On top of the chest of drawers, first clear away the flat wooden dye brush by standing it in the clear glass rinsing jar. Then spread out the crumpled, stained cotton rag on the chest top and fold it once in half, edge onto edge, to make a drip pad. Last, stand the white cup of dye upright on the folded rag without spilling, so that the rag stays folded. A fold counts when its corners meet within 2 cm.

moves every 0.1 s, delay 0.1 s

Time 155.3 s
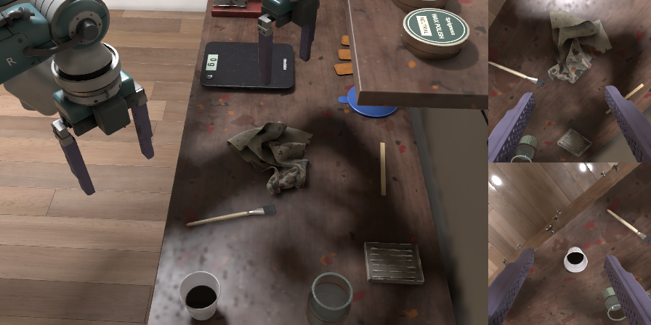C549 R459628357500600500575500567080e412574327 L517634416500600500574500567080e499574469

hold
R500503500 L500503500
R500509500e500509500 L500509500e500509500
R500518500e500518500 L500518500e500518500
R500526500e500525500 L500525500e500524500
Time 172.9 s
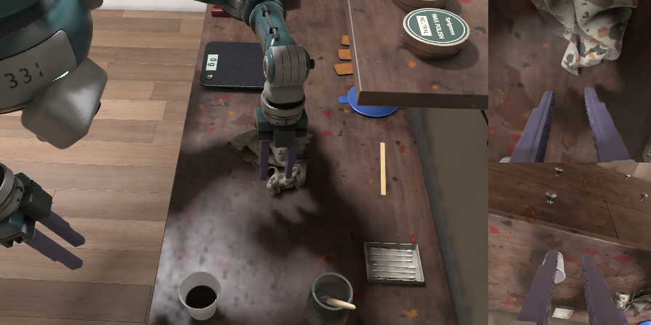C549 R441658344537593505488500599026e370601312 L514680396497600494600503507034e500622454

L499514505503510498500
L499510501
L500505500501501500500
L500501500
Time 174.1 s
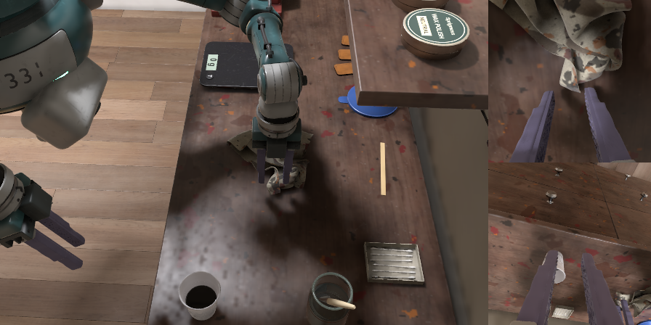C549 R441658344537593505488500599026e370601312 L513686399500600500600500500032e500624453

L502507498500480500497
L501509499500483500497
L501512500500487500497
L501515499500492500497
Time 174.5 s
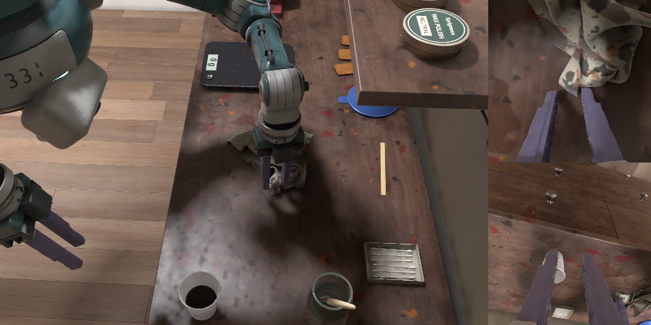C549 R441658344537593505488500599026e370601312 L514690398500600500596500528025e499627451

L500515499
L500510500
hold
hold
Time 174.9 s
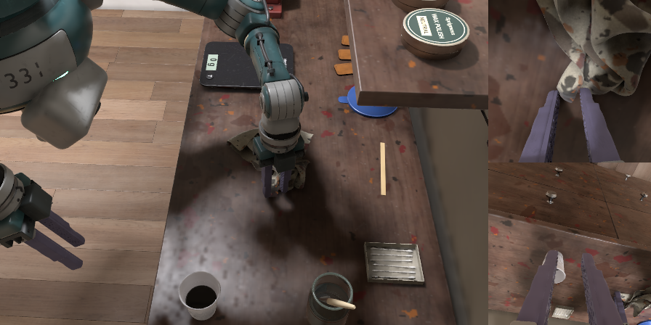C549 R441658344537593505488500599026e370601312 L514695398499600500594500533023e498628451

L500500500500500500497
hold
L500500500500500500497
hold
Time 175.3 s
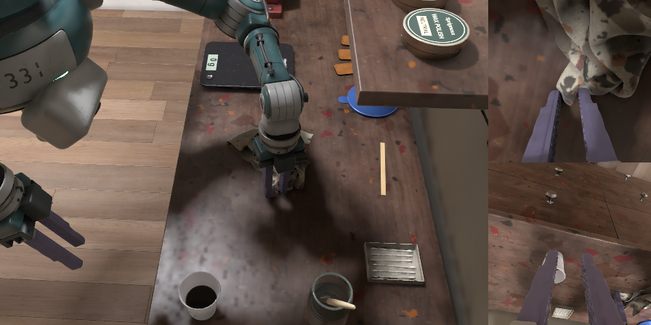C549 R441658344537593505488500599026e370601312 L514695398499600500594500533020e498628451

L500500500500500500497
hold
L500500500500500500497
hold
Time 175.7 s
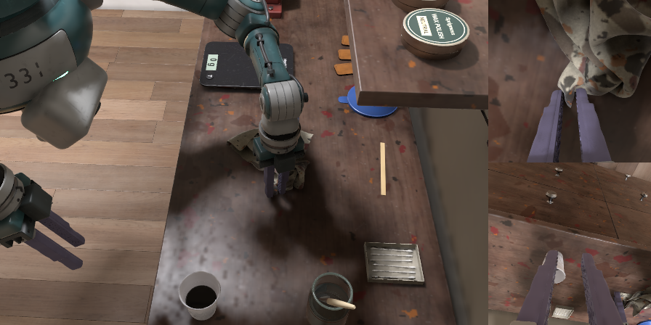C549 R441658344537593505488500599026e370601312 L514695398499600500594500533014e498628451

L500500500500500500497
hold
L500500500500500500497
hold
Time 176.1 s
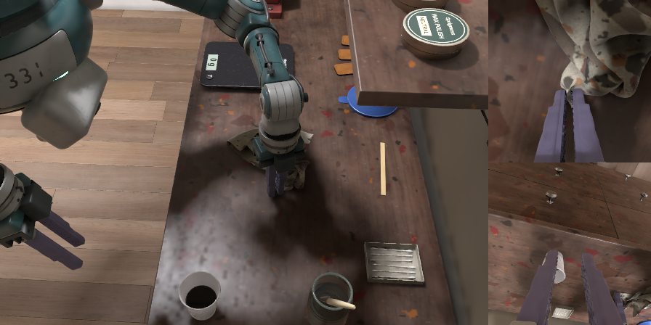C549 R441658344537593505488500599026e370601312 L514695398499600500594500533003e498628451

L499499500
L496494499
L494488499
L492485498
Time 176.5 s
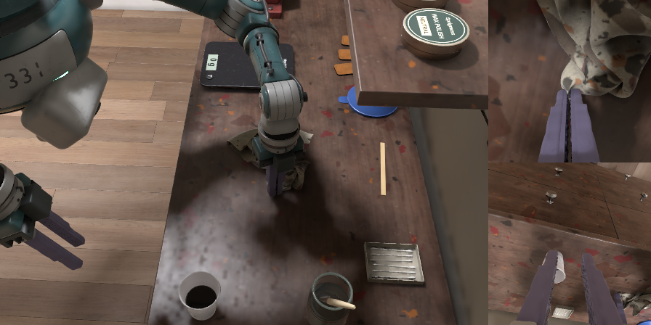C549 R441658344537593505488500599026e370601312 L514694398499600500594500533003e498628451

L492486498
L495491499
L498496500500500500500
hold
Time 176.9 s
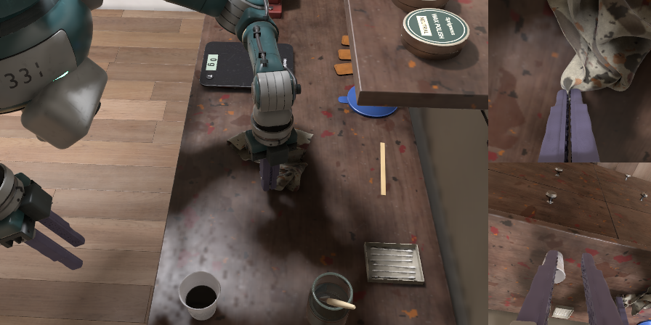C549 R441658344537593505488500599026e370601312 L511689397500600500594500533003e498627451

hold
hold
L496499498500502499500
L491497495500506497500
L483494490501511494500
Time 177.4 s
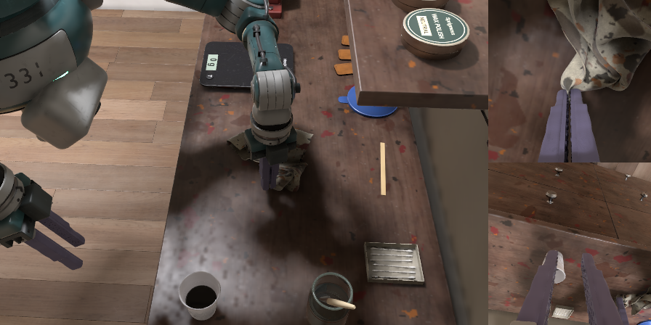C549 R441658344537593505488500599026e370601312 L510688397501600500595499531003e498627451

L476493485502515492500
L470496482502517491500
L468501480501518491500
L468507481501518491500
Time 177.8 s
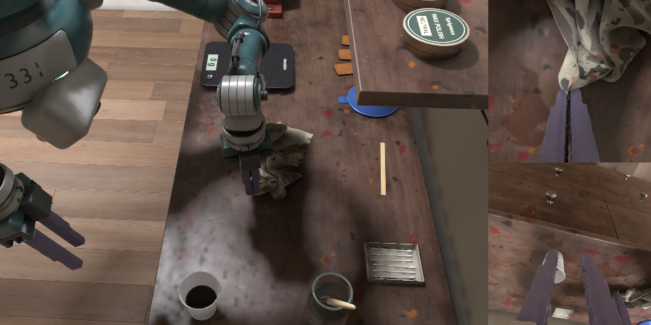C549 R441658344537593505488500599026e370601312 L500686391512599501599488511003e497631445

L470511481501516492500
L473516484501513494500
L477518487501510495500
L485516493501506497500
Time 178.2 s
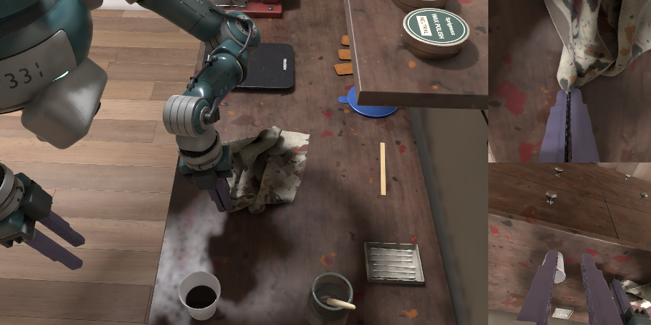C549 R441658343537593505488500599026e370601312 L489691384522598499597478491003e493637436

L492511496
L497505499500501500500
hold
hold
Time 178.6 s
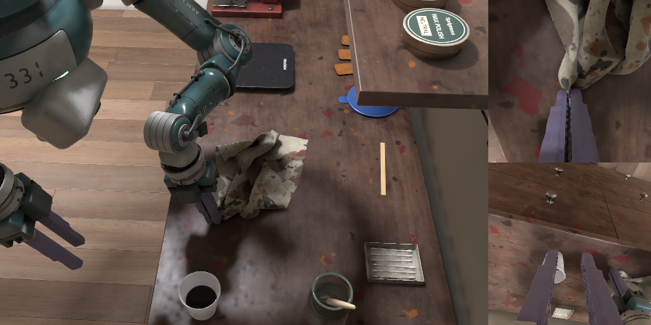C549 R441658344537593505488500599026e370601312 L486695382524597499596476487003e491639435

hold
hold
L500500500500500500522
hold
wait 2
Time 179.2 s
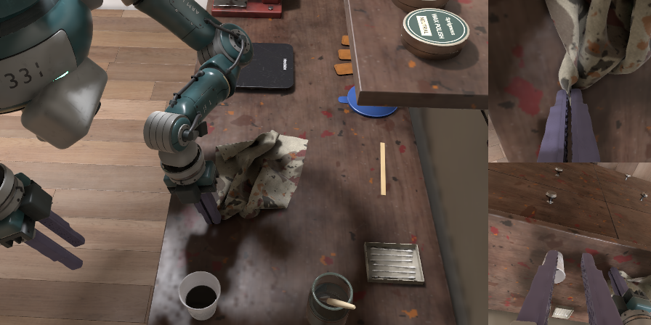C549 R441658344537593505488500599026e370601312 L486695382524597499596476487012e491639435

hold
hold
R501501501 L500498500
R504503504 L500494500500500501500
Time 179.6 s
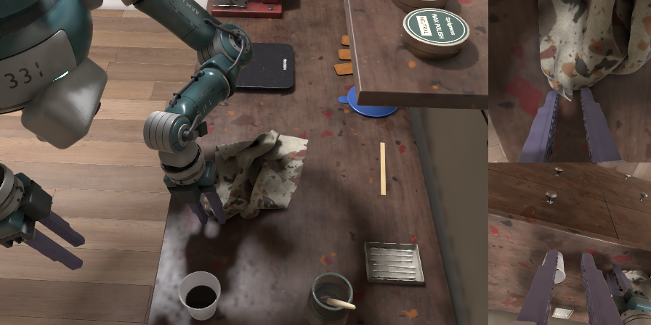C549 R441658344537593505488500599026e370601312 L486695382524597499596476486025e491639435

R510506509 L501486500500500502500
R518509514 L501477501500500503500
R525513520500498500500 L502473506500501505506e514484504
R531515526500494500500e544508506 L503474516501502509500e520476515
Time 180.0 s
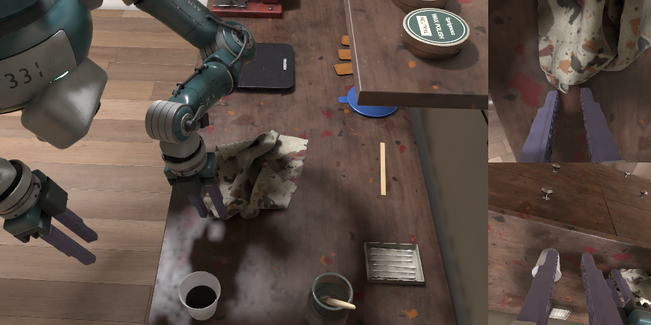C549 R447662349537593505487500599026e380604313 L486687383520598499597480486025e494635435

R536516531500490500500 L506480530501502512500e519473533
R541517534500486500500 L508488544502502516500
R543519537500485500500 L507496552502502516500
R544520538500485499500 L506501552501502514500
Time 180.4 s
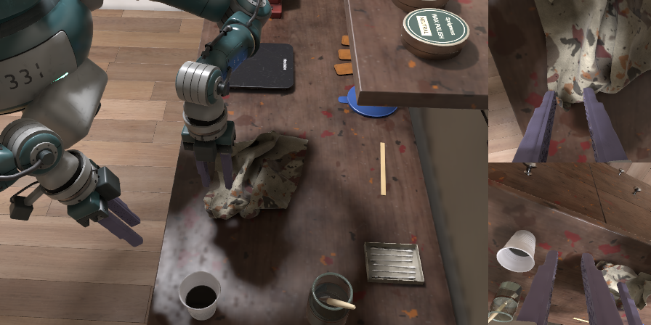C549 R462669362535593511471500596026e399608319 L488681398501600500599499483031e500624453

R543522537500487499500 L503505549501501511500
R542524536500489499500 L502508544501501508500
R538524532500492499500 L501509535501501505500
R533524527500495499500 L501510525501501503500
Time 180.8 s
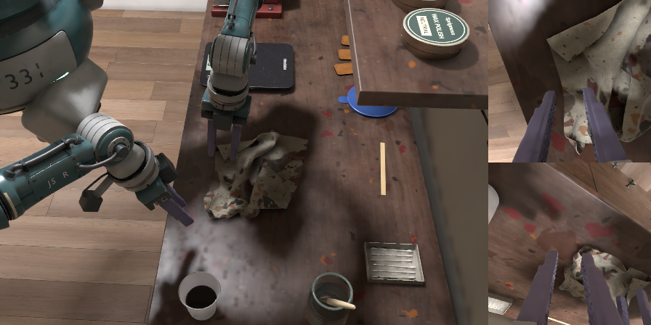C549 R477677375533593516458500591026e412612329 L489684414490599500598510482031e498613467

R525520520 L501509515
R517515513 L501507508500500501500
R509509506 L500504504
R504504502
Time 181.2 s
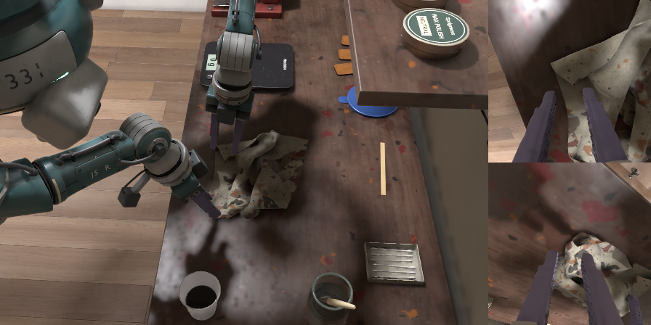C549 R486684382533593517455500589026e421618341 L489687420487599501597513481031e497608472

R501500500500500500500
hold
hold
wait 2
Le497506502
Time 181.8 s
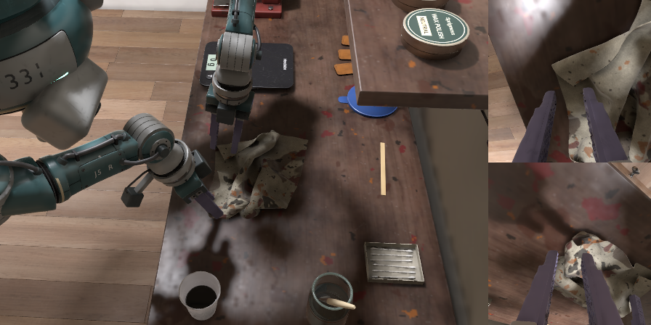C549 R486684382533593517455500589026e421618342 L489687420487599501597512481031e497608472

hold
Le495511503
Le494513504
L500500500e493515504
